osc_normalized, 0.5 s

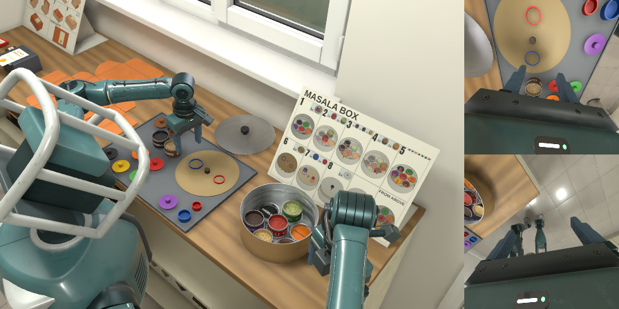R 442 -237 290, 0 0 -100, 0 -100 0, 110. L 405 416 122, 0 -1 -100, -97 -25 0, 61. Base. Camera 86 -553 1035, 31 65 -69, 90 -43 0

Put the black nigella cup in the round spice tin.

[0.000, 0.000, 0.000, 0.000, 0.000, 0.000, -1.00, -0.193, 0.703, -0.151, -0.002, -0.006, -0.420, -0.11, 0.000, 0.000, 0.000]
